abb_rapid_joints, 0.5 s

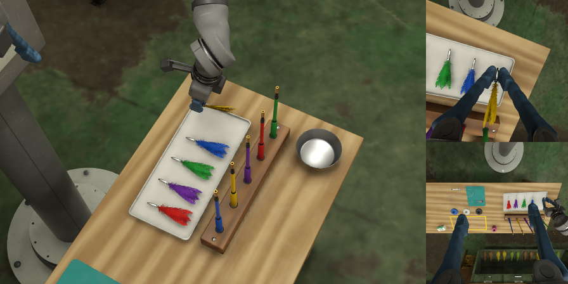R joints 132 30 -78 104 -99 141 -159, 327 -94 546, 0 0 -100, -18 98 0, 124. L joints 105 47 -127 109 -101 85 -141, 428 265 93, -24 2 -97, -18 98 7, 5. Camera 900 -373 1292, -28 41 -87, 87 50 -5
T_ROB_R: MoveAbsJ [131.7,30.0,-77.7,103.5,-99.1,141.1,-159.3], vmax, fine, tool0;
T_ROB_R: g_MoveTo 124.0;
T_ROB_L: MoveAbsJ [104.9,47.1,-126.7,108.7,-101.3,85.0,-140.6], vmax, fine, tool0;
T_ROB_L: g_MoveTo 5.4;

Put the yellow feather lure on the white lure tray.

T_ROB_R: MoveAbsJ [131.7,30.0,-77.8,103.5,-99.1,141.1,-159.4], vmax, fine, tool0;
T_ROB_L: MoveAbsJ [97.6,44.1,-126.6,97.3,-92.8,87.0,-157.9], vmax, fine, tool0;
T_ROB_L: g_MoveTo 0.0;
